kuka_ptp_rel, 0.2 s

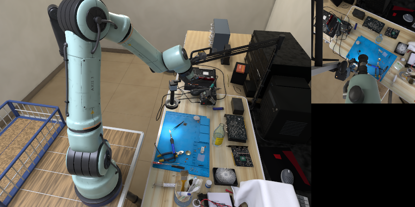R joints -95 16 -33 124 -33 8 -125, 573 404 432, 44 43 -79, 68 -73 -2, 40. Camera 547 -392 971, -15 74 -66, 98 19 -1

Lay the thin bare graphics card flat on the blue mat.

PTP_REL {A1 10.14, A2 4.27, A3 5.20, A4 -1.62, A5 0.95, A6 -6.91, A7 -0.34}
